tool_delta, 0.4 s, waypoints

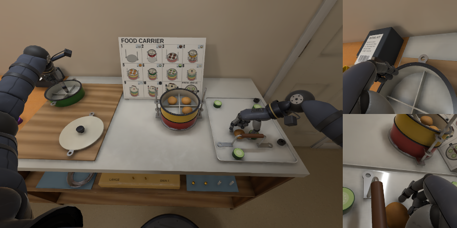R 290 496 339, -12 97 -19, -85 0 52, 35, tips 15 12 124, 15 82 125, 6 43 74, -10 40 66, -21 40 59. L -560 441 598, 0 100 0, 70 0 -72, 96, tips 15 15 121, 21 -109 122, 4 -109 124, -12 -110 120, -28 -107 100. Base. Head 12 48. Camera 1382, 0 74 67, 100 0 0

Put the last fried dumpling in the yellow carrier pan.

R500500500500500500490t500506500i500494500m500500500r500500500l500500500 L500500515t500500500i500500500m500500500l500500500 B500500500
